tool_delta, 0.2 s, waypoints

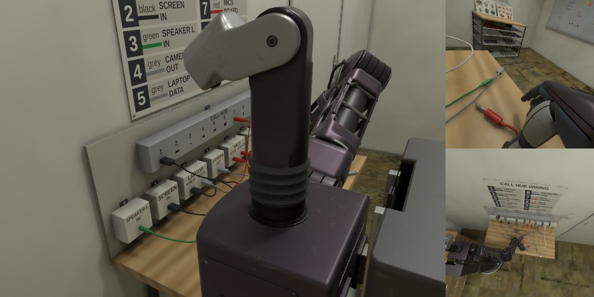R 260 511 906, -2 91 42, 100 0 4, 56, tips 13 -7 104, 13 87 104, 5 37 62, -8 34 55, -18 33 50. Base. Camera 1422, -2 40 92, 100 5 0

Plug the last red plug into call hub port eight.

R500500500500500500505t500496500i500502499m500500500l500500499 B500500500
